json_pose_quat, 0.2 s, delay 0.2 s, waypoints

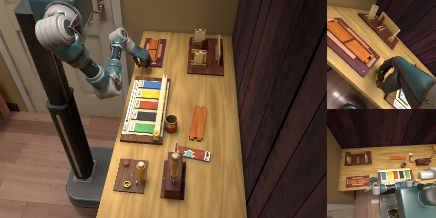R 271 266 42, 1 0 -100, 99 17 1, 19, tips 15 31 123, 24 64 125, 5 66 124, -10 42 56, -22 41 51. Base. Camera 483 -1003 1094, -5 67 -74, 100 8 0
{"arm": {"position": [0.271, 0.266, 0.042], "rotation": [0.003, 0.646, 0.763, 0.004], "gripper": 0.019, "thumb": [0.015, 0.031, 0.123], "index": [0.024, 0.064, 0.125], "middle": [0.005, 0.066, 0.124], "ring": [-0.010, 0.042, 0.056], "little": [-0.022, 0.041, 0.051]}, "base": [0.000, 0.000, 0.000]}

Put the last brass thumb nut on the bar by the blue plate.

{"arm": {"position": [0.271, 0.266, 0.056], "rotation": [0.000, 0.646, 0.764, 0.007], "gripper": 0.005, "thumb": [0.017, 0.052, 0.116], "index": [0.021, 0.053, 0.122], "middle": [0.005, 0.055, 0.120], "ring": [-0.010, 0.043, 0.055], "little": [-0.021, 0.041, 0.051]}, "base": [0.000, 0.000, 0.001]}
